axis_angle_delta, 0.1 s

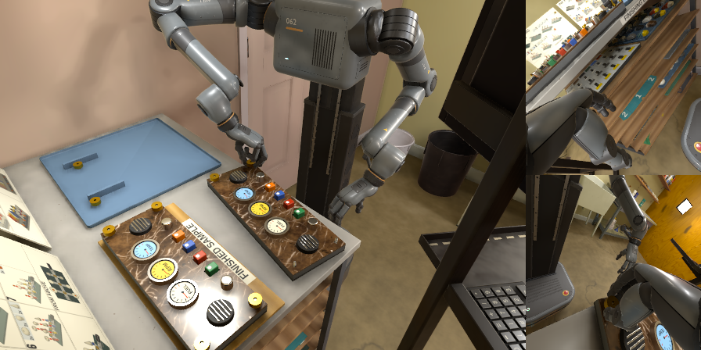R 369 -40 928, 1 0 -100, -46 89 -1, 18, tips 17 31 123, 25 65 124, 6 65 124, -14 42 56. L 251 250 782, 0 0 -100, -87 50 0, 80, tips 17 2 123, 28 -94 124, 6 -95 125, -17 -96 121. Base. Camera 1061 503 1533, -65 -47 -60, -59 81 1

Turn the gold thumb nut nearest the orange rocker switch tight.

right position: 0.2 0.3 0.0; rotation: 0.03 -0.01 -1.00 17.1; gripper: 0.3; thumb: 0.3 2.6 -1.1; index: -0.1 -1.3 -0.4; middle: 0.0 -1.4 -0.6; ring: 0.0 -0.1 0.1
left position: 0.1 0.1 0.0; gripper: 8.0; thumb: 0.0 0.0 0.0; middle: 0.0 0.1 0.0; ring: 0.0 0.0 0.0
base: 0.0 0.0 0.0
